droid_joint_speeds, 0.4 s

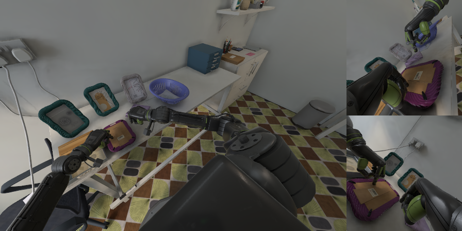R joints 30 45 -46 107 25 -29 29, 553 -133 77, 46 27 -84, 73 43 54, 0, tips 21 44 81, 18 47 124, 6 44 74, -10 40 66, -23 38 60. L joints 37 26 -52 86 58 -26 -15, 563 0 28, 33 -39 -86, -56 65 -51, 0, tips 21 -44 81, 18 -48 125, 6 -44 74, -10 -40 67, -22 -39 60. Torso joints 398. Base. Camera 83 -50 577, 53 -43 -73, -63 -78 0

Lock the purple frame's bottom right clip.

[0.21, 0.06, -0.12, -0.12, 0.20, 0.07, -0.06, 1.00, 0.000, 0.000, 0.000, 0.000, 0.000, 0.000, 0.000, 0.000, 0.000, 0.000, 0.000, 0.000, 0.000, 0.000, 0.000, 0.00, 0.00, 0.00, 0.00, 0.00, 0.00, 0.00, 1.00, 0.000, 0.000, 0.000, -0.002, -0.001, -0.001, 0.000, 0.000, 0.000, 0.000, 0.000, 0.000, 0.000, 0.000, 0.000, 0.000, 0.000, 0.000, 0.000]
